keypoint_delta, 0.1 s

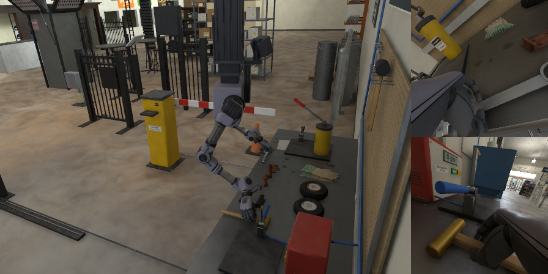R 233 1173 1356, 33 88 -34, -44 -17 -88, 19, tips 15 27 124, 22 61 125, 5 60 125, -12 60 122, -31 59 109. L 457 1190 2169, 0 100 0, -99 0 17, 5, tips 15 -30 109, 22 -57 109, 5 -44 68, -11 -40 60, -27 -37 55. Base. Camera 1196, -2 42 91, 100 5 0

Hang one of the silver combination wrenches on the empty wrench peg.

R493485503493497487507502513t503530489i499485494m500492496r500496498l500499499 L500478500505500499495500501t502490496i499508497m500500497r500499497l500499498 B500500500
